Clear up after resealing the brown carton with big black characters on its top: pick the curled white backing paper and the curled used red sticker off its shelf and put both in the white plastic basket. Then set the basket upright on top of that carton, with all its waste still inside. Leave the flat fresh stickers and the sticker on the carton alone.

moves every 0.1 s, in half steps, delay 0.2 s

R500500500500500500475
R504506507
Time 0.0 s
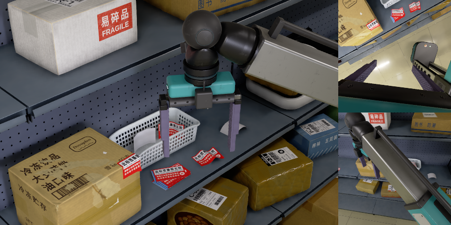C532 R515679490500600500599500514128e538620492

R507514519500496500500
R515528539502492501500
R526544561505490503500
R534554576505490503500
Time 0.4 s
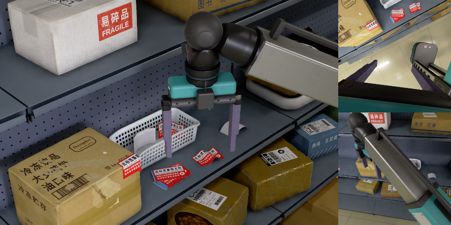C532 R516681492500600500599500516113e538621494

R535558579505488503500
R534558582504486501500
R532556582504486501500
R532556584505488503500
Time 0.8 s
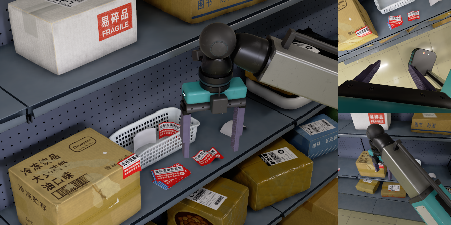C532 R523693508497600503597502524103e547632505

R532556584507488502500
R532554584507486502500
R530554585505486503500
R531552587505486503500
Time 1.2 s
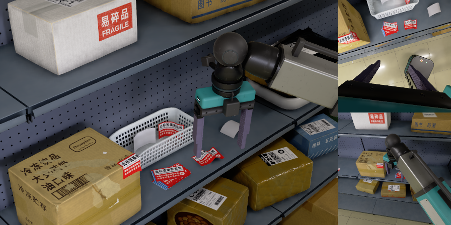C532 R530706526495600507594502534103e556643518

R531550587507486502500
R529550587507488502500
R528548590507488502500
R528546592505486503500
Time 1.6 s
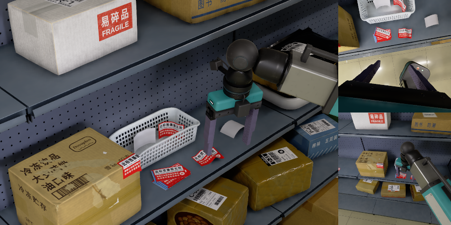C532 R537717545492599510590503544103e564653532

R528546592505486503500
R526544592507486502500
R524540593507486502500
R523538595507488502500
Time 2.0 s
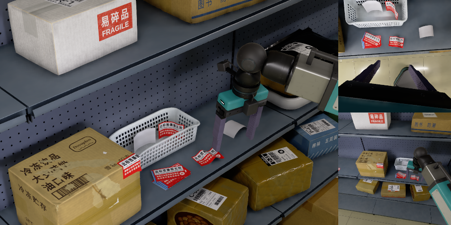C532 R543727565489599512585503553103e572663547

R521536598507488502500
R520532598505486503500
R518530599505486503500
R516526599507488502500
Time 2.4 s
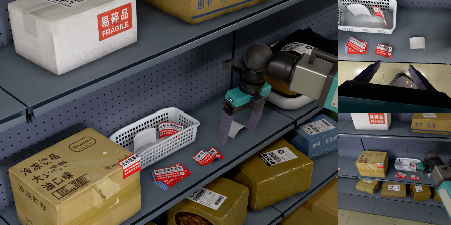C532 R548736586486598515579502561103e578670562

R514522602507488502500
R512518592505488503500
R508512579504490501500
R506506557504494501500
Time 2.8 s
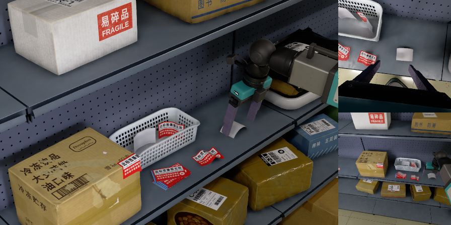C532 R551741608483597517572501569103e583676579

R502504535502496501500
R502502516
R502500506502500499500
hold
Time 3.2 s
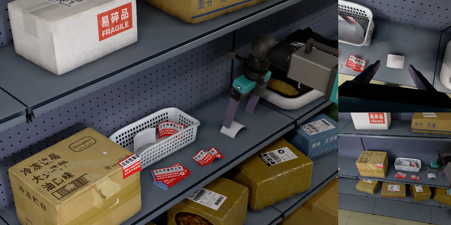C532 R552743618481597517569501573103e584677590

hold
R497516505
R494534508500498500500
R493546512
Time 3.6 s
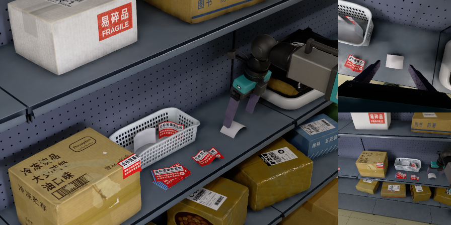C532 R552743619481597518569500572103e584678590

R494550514
R495542512
R496528507
R499512504
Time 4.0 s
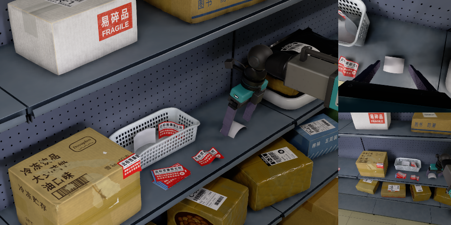C532 R551753621481597518568500573103e583685593

hold
R499508504500500500460
R499508504500500500460
R499508504500500500460
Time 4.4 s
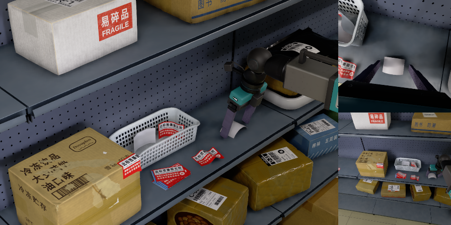C532 R550754622481597518568500573103e583687593

hold
hold
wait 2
R498508501500500500460
R498508501500500500490
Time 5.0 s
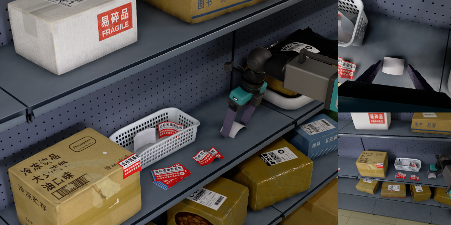C532 R551754622481597518568500573084e583687594

R498508501500500500490
R498508501500500500490
R499508502500500500490
R501508504500500500490
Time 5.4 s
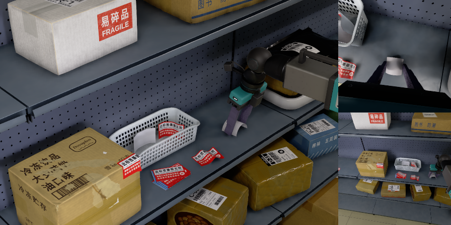C532 R550754622481597518568500573048e583687593

R501508504500500500490
R499508502500500500490
hold
hold
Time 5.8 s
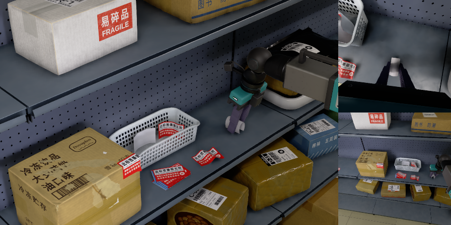C532 R551754622481597518568500573029e583687594

hold
R494494500501500502490
R489478497502500501490
R481446493503502503492
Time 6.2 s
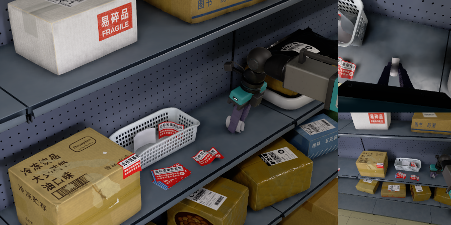C532 R550754622481597518568500573016e583687594

R475422486504502505492
R464414481506502507495
R452418476506504507500
R437434468506504507500
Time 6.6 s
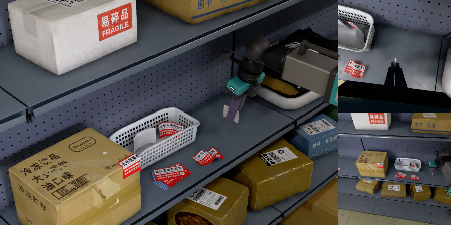C532 R546742620479596520569500573002e581679591

R425454461508504506500
R415474456508502506500
R412490452507502509500
R410500453507504509500
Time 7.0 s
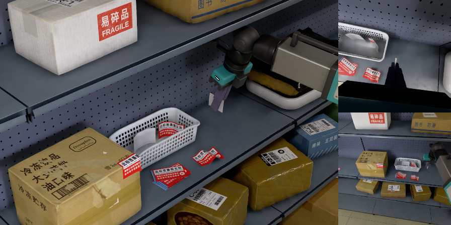C532 R531729612475593526571499570002e571668582

R410502453507504509500
R410500453506502507500
R414500454506502507500
R426500461506502507500
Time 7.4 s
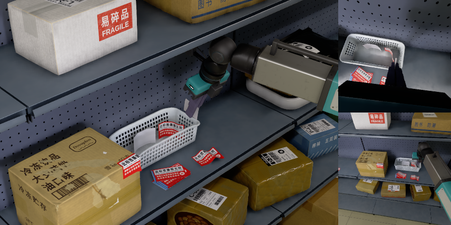C532 R512729602471590532573500568002e556669571

R441500469504502505500
R463500479503502503500
R478500488
R491500496501500502500
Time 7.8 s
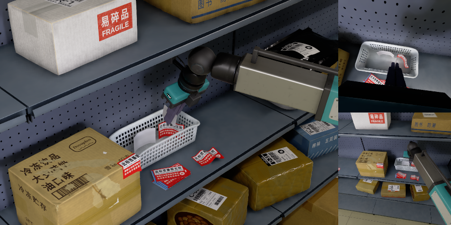C532 R497728594468588535574500567002e543670561

hold
hold
hold
R499516502498500499500
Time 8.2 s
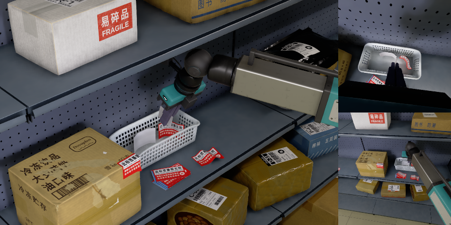C532 R495729593467587536574500567002e541671560

R495534505497500497500
R490558509494500493500
R487572512492500492500
R487576512492500492500
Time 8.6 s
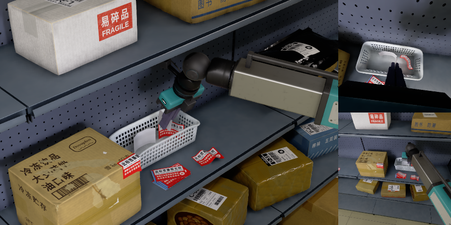C532 R494734594469589534574500567002e540673561

R488566510492500494500
R491546507495500495500
R495526504497500497540
R498510501498500499540
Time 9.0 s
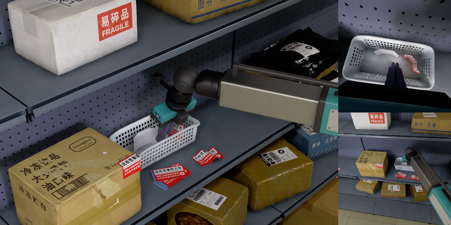C532 R492749596474592529574500567002e534684566

R500502500498500501540
R502498501500500500540
R501498502500500500540
R500500500500500500532
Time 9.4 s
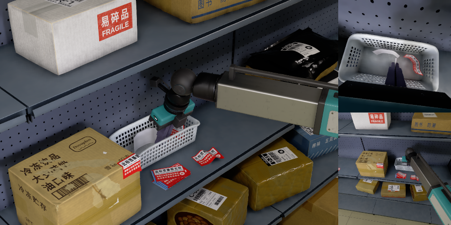C532 R491751596474593528574500567005e532687568

R500500500
hold
hold
hold
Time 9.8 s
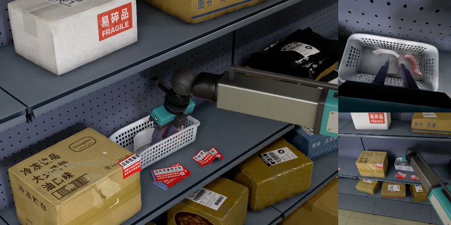C532 R491751597475593528574500567042e532687568

hold
hold
hold
R503486497
R507466494502500501500
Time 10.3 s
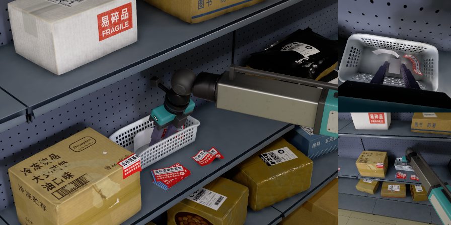C532 R491751597475593528574500567048e532687568

R511440487505500505500
R519422480508500506513
R539420475505504505500
R559434473500506500539
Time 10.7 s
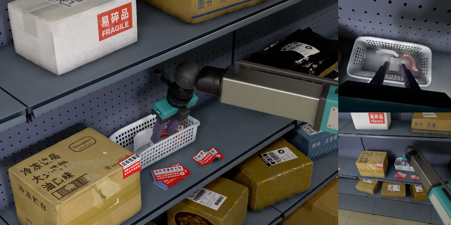C532 R493742594473591530574500567048e535681566

R581466471493510496500
R596496471489512491540
R600522472487512489526
R594536471487514489510
